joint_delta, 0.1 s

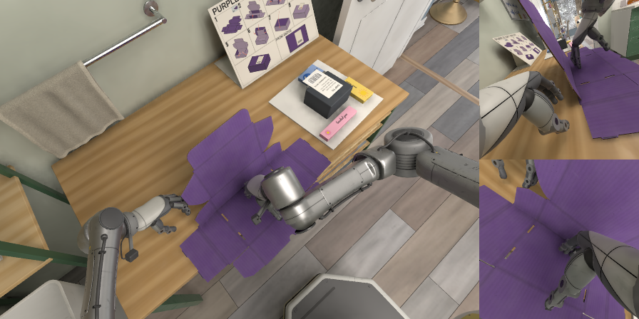R joints 48 25 -65 111 34 -97 79, 549 -2 836, -28 -1 -96, 96 4 -28, 104, tips 9 -10 133, 24 113 135, 7 114 135, -11 113 132. L joints 54 48 -54 70 117 -65 -53, 675 220 841, -22 -23 -95, -30 94 -15, 45, tips 13 -20 135, 25 -81 136, 6 -81 135, -11 -82 131. Torso joints 734. Base. Camera 365 144 1627, 40 -21 -89, -62 -78 -9

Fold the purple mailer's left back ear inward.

R497498502491515500497500t500500500i500500500m499493502 L535462452463489492556500t500500500i501500499m500500500r500500500 T501 B500500500
